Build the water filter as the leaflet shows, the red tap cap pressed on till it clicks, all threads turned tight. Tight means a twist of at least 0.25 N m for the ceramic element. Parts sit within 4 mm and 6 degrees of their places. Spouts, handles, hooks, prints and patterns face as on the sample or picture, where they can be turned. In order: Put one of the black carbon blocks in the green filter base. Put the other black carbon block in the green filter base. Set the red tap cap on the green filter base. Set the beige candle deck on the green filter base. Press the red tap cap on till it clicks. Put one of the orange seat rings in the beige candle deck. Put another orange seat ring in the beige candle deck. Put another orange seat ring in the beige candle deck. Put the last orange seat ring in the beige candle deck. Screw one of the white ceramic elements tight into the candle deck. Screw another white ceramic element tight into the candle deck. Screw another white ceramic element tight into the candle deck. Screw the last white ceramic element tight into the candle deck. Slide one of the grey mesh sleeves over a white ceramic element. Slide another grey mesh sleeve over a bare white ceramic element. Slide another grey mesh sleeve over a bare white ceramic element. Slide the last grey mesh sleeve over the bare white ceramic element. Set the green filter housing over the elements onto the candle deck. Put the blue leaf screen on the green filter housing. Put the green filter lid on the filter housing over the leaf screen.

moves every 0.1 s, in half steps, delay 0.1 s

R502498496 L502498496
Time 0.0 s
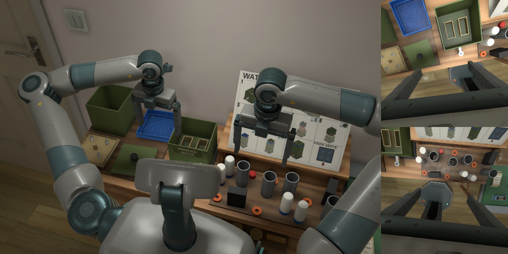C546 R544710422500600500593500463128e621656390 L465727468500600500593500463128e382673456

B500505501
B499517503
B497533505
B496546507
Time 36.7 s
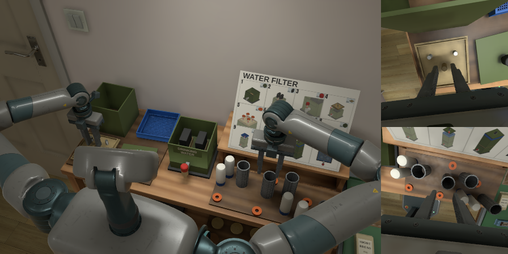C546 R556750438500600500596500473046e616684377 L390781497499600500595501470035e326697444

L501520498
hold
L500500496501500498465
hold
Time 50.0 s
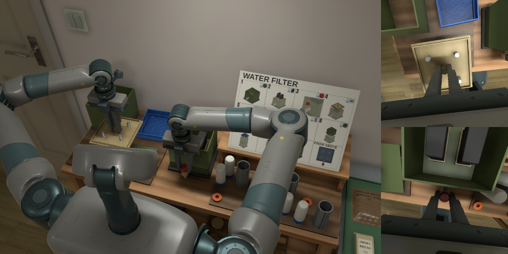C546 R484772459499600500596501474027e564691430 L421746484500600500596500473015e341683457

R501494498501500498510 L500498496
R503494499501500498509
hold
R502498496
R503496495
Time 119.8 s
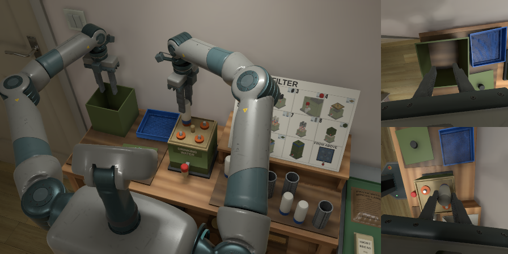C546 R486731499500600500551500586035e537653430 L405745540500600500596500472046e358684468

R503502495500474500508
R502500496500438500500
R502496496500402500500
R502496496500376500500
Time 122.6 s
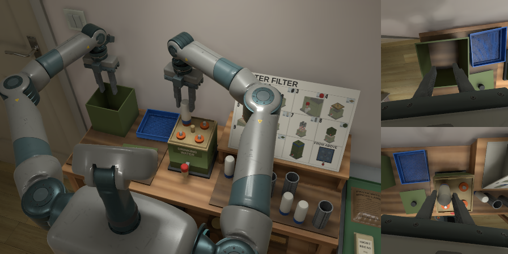C546 R486731499500600500593500463043e543673435 L405745540500600500596500472046e358684468

R501498498500364500490
R500498496500404500500
R500498496500458500500
R500500496500528500500
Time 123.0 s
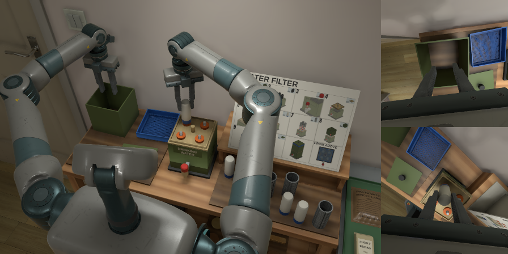C546 R486731499500600500596500528035e543675435 L405745540500600500596500472046e358684468

R502500496500584500500
R502502496500620500500
R502502496500636500500
R502502496500640500500
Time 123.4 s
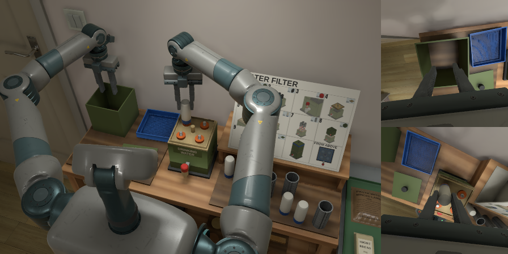C546 R486731499500600500599500487035e543674435 L405745540500600500596500472046e358684468

R502504496500642500500
R502504496500642500500e491488500
R502504496500644500500
R502504496500644500500
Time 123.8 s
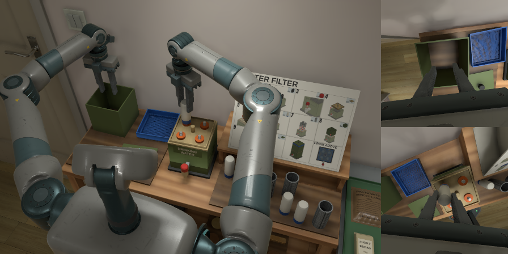C546 R486731499500600500562500421035e543673435 L405745540500600500596500472046e358684468

R502504496500642500500
R502504496500642500500
R502504496500642500500
R502504496500642500500
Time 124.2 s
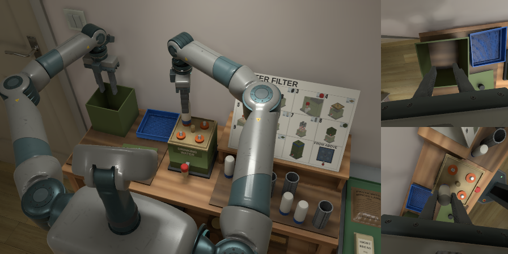C546 R486731499500600500489500401035e543670434 L405745540500600500596500472046e358684468

R502504496500640500493
R502504496500624500500
R502502496500600500500
R502502496500564500500
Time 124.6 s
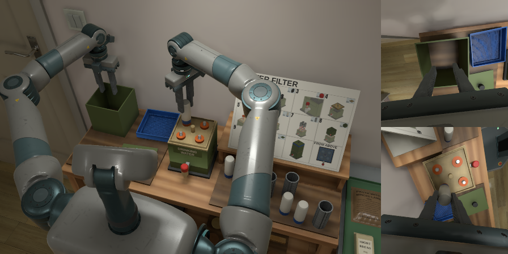C546 R486731499500600500425500433035e543668434 L405745540500600500596500472046e358684468

R502502496500534500500
hold
hold
hold
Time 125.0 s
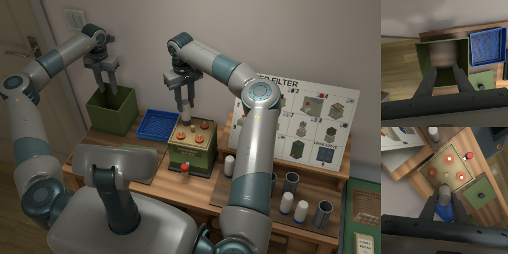C546 R486731499500600500413500451035e542667434 L405745540500600500596500472046e358684468

hold
R502502496500544500508
R502502496500588500500
R502502496500626500500
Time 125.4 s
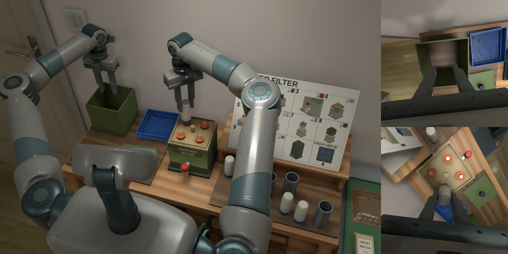C546 R486731499500600500408500460035e542667434 L405745540500600500596500472046e358684468

R502502496500640500500e487486499
R502502496500646500500
R502502496500646500500
R502502496500648500500
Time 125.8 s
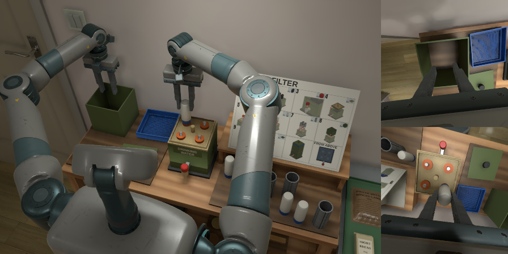C546 R486731499500600500406500533035e542664433 L405745540500600500596500472046e358684468

R502502496500648500500
R502502496500648500500
R502502496500648500500e481478497
R502502496500646500500
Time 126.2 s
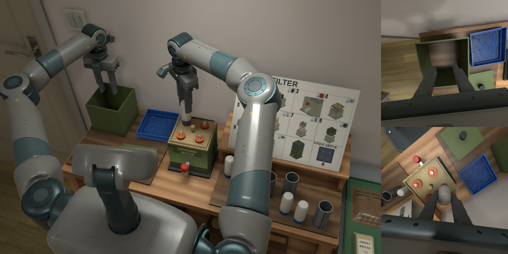C546 R486731499500600500458500591035e540660432 L405745540500600500596500472046e358684468

R502502496500644500504
R502502496500626500500
R502502496500602500500
R502502496500566500500
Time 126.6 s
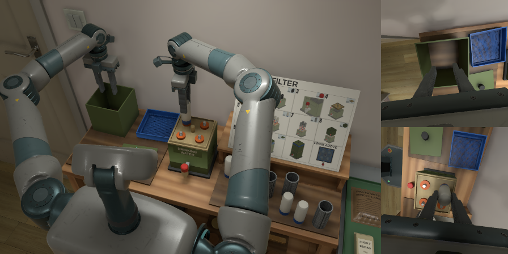C546 R486731499500600500531500595035e538656431 L405745540500600500596500472046e358684468

hold
hold
hold
hold
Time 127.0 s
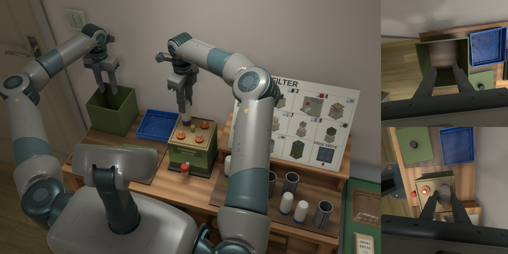C546 R486731499500600500551500586035e538654430 L405745540500600500596500472046e358684468

hold
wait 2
R502502496500490500510
R502502496500474500509
R502500496500438500500
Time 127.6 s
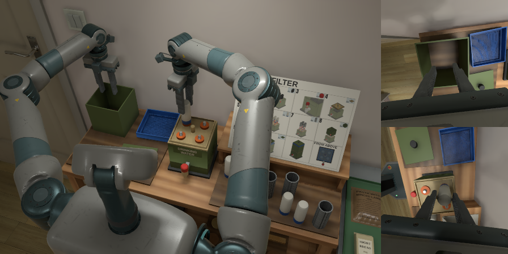C546 R486732499500600500550500587045e538654430 L405745540500600500596500472046e358684468

R502496496500400500500
R502496496500374500500
R502498496500362500500
R502498496500358500500
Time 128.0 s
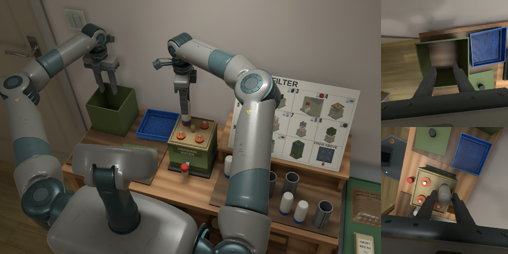C546 R486732499500600500500500600044e539657431 L405745540500600500596500472046e358684468

R502498496500356500500
R502498496500356500500
R502496496500356500500
R502498496500356500500
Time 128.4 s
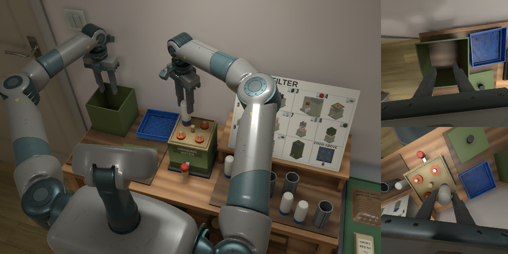C546 R486732499500600500429501571044e540661432 L405745540500600500596500472046e358684468

R502496496499354502500
R502498496499354502500
R502498496499356502500
R502498496502356501500
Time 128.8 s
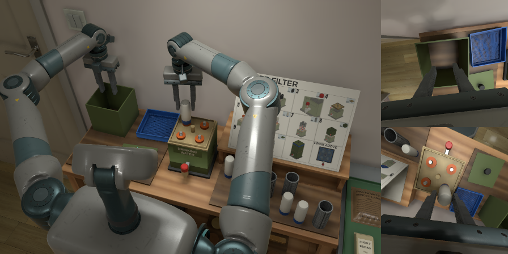C546 R486732499500600499400500499044e541665433 L405745540500600500596500472046e358684468

R500498496502356501500
R500498496500356500500
R499498497500356500500
R501498498500354500500e493516505
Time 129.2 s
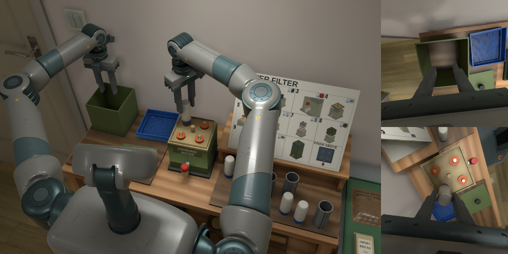C546 R486732499500600500430500429044e543668434 L405745540500600500596500472046e358684468

R501498498500354500500
R502498496500354500500
R500498496500356500500
R502498496500356500500
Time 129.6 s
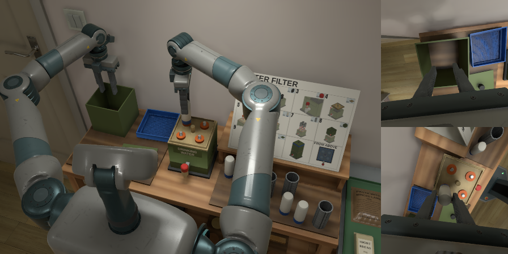C546 R486732499500600500502500400044e543670434 L405745540500600500596500472046e358684468

R502498496500356500500
R502498496499356502500
R502498496500356500500
R500498496500356500500
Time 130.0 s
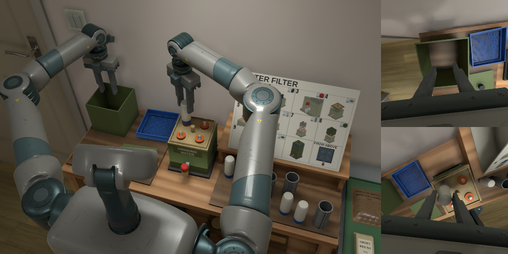C546 R486732499500600500572500431044e543672435 L405745540500600500596500472046e358684468

R500498496500354500500
R500498496500354500500
R502498496500362500489
R502498496500406500500
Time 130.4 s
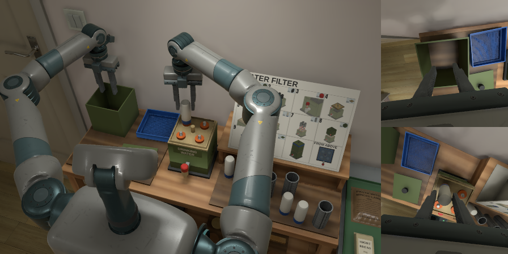C546 R486731499500600500600500503044e543675435 L405745540500600500596500472046e358684468

R502500496500460500500
R502500496500530500500
R502500496500584500500
R502502496500620500500
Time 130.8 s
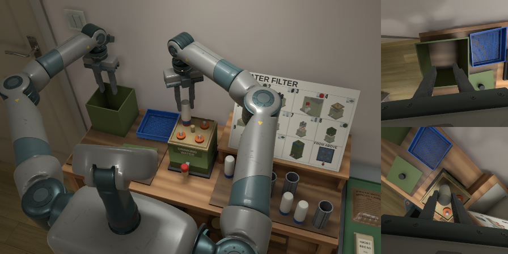C546 R486731499500600500598500521035e543675436 L405745540500600500596500472046e358684468

R502502496500634500500
R502502496500640500500e493490501
R502504496500642500500
R502504496500642500500
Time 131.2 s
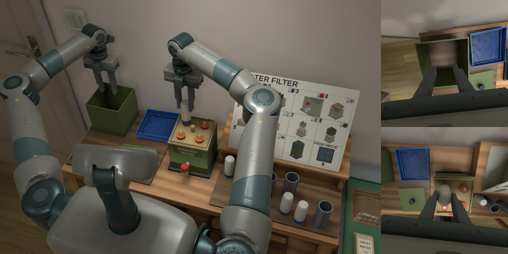C546 R486731499500600500588501452035e543674435 L405745540500600500596500472046e358684468

R502504496500644500500
R502502496500646500500
R502502496500646500500
R502502496500648500500
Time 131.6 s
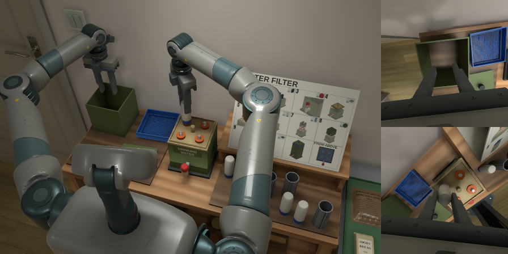C546 R486732499500600500531500405036e543672435 L405746540501600500596500472046e358684468

R505500496500646500500
R503500495500648500500
R503500495500644500492e493484496
R503500495500626500500
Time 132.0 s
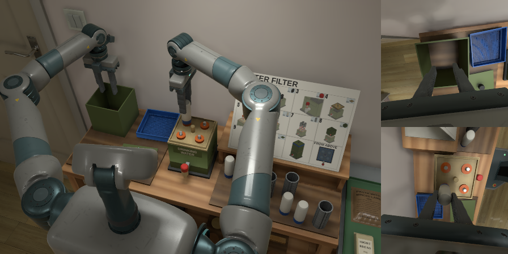C546 R486732499500600500455500411036e543670435 L405746540500600500596500472046e358684468

R501500494500604500500
R501498494500574500500
hold
R500498496500524500504
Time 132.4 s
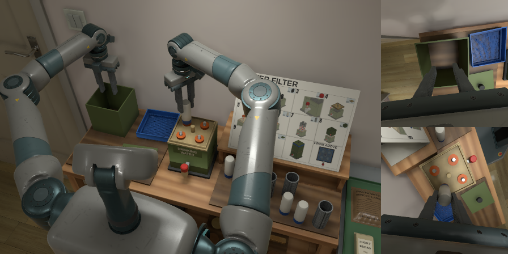C546 R486732499500600500418500443035e542667434 L405745540500600500596500472046e358684468

hold
hold
hold
hold
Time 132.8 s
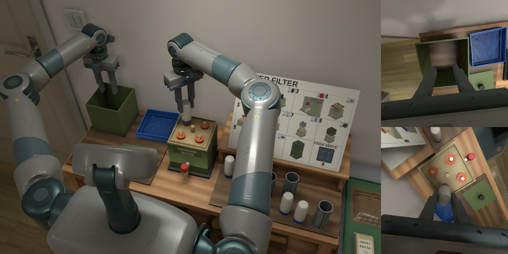C546 R486732499500600500415500447035e542667434 L405745540500600500596500472046e358684468

R500498496500506500510
R500498496500506500509
hold
hold
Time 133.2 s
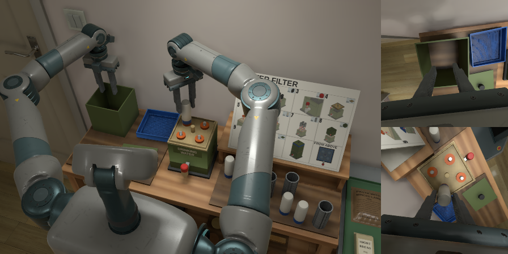C546 R486732499500600500414500449044e542667434 L405745540500600500596500472046e358684468

R502482496
R502454496
R510428490502484501500
R524416477500456500500
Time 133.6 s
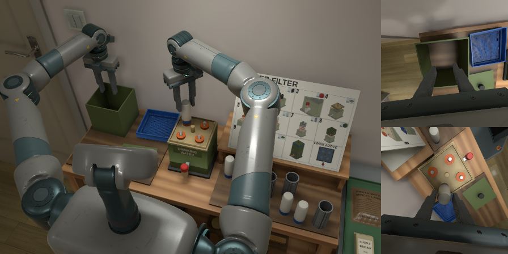C546 R486729499500600500414500449044e542666434 L405746540500600500596500472046e358684468

R542434461500422500500
R558468450500394500500
R568506444499378502500
R572532439499370502500
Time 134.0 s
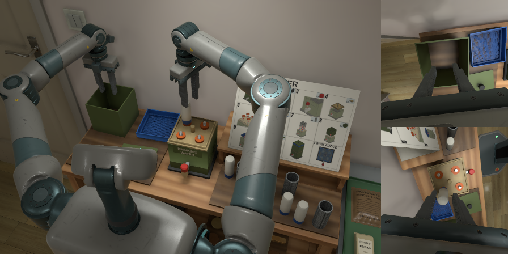C546 R492720493500600501442501419044e548661431 L405745540501600500596499472046e358684468

R572550439497366501500
R570560436500364500500
R570568436498364499500
R570574436500364500500e585558469
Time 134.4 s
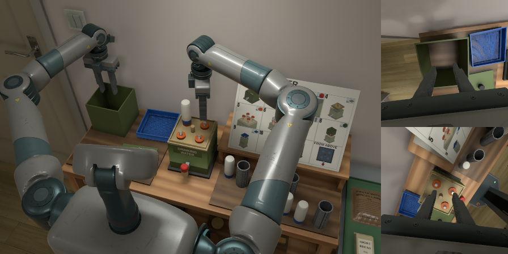C546 R504728484500600501511501401044e564668426 L405745540500600500596500472046e358684468

R572578437497364501500
R573584438497364501500
R572588437498364499500
R571594438500364500500
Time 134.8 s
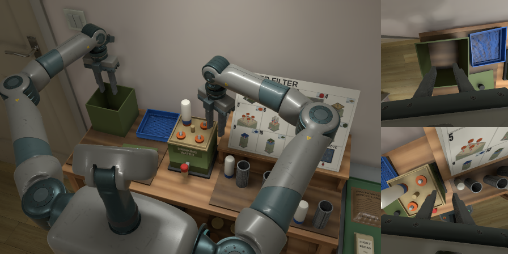C546 R515740475500600500575500434044e578677421 L405745540501600500596499472046e358684468

R563592443500376500500
R554584452500398500500
R538564464498428499500
R522538478498458499500
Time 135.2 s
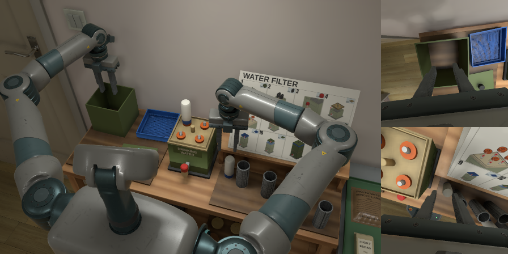C546 R524755467500600500600500493044e590688413 L405745540500600500596500472046e358684468

hold
hold
hold
hold
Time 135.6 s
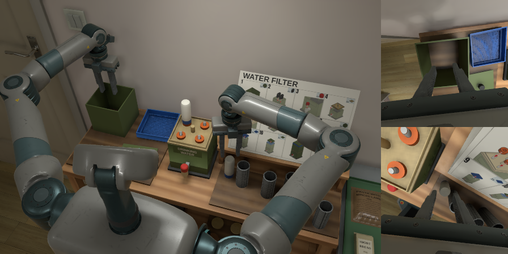C546 R526758465500600499600500506044e592691411 L405745540501600500596500472046e358684468

hold
R503516499502498501500
R504534500502496501500
R504556500
R503568499e500538500
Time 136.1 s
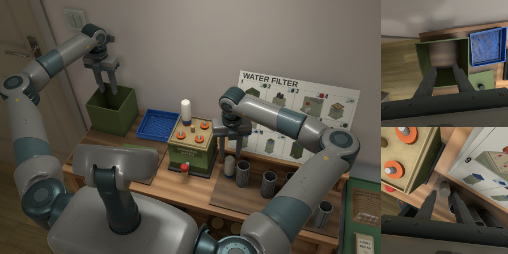C546 R526761465500600500600500507044e592693411 L405745540500600500596500472046e358684468

R501564498e496536503
R499552497e496530503
R502532496e496520503
Re500508500
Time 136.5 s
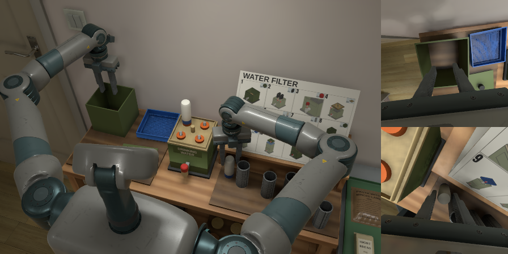C546 R526771465500600500600500508044e592698411 L405746540500600500596500472046e358684468

hold
R501500498500500500460
R501498498500500500460
R499498497500500500462
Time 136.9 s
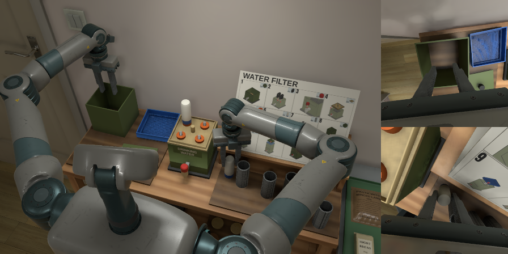C546 R526772465500600500600500508035e592699411 L405745540500600500596500472046e358684468

hold
hold
R502498496
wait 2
R501470498
R498438499500498500500
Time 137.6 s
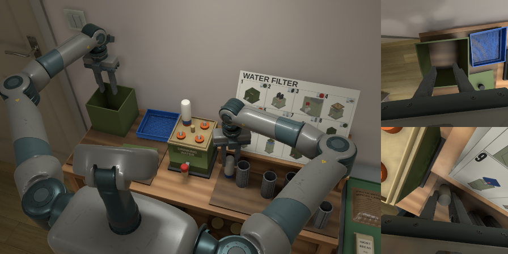C546 R526772465500600500600500508034e592699411 L405745540500600500596500472046e358684468

R496400500500496500500
R490378501500494500500
R483366502500492500500
R476362507500488500500
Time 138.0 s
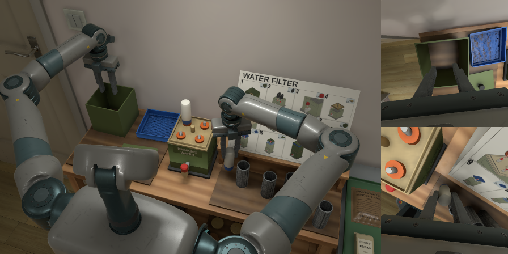C546 R526758466500600500599500510034e592692412 L405745540500600500596500472046e358684468

R465362510500484500500
R453366515500478500500
R437376520500470500500
R423388524500464500500e424438543
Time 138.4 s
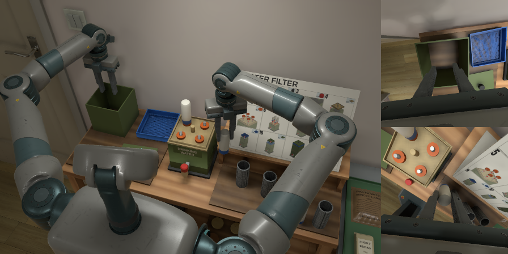C546 R520736468500600500598500519034e587680415 L405745540500600500596500472046e358684468

R411408529500458500500e412446547
R405428532500454500500e407460549
R400452532500452500500e405474548
R399474533502452501500
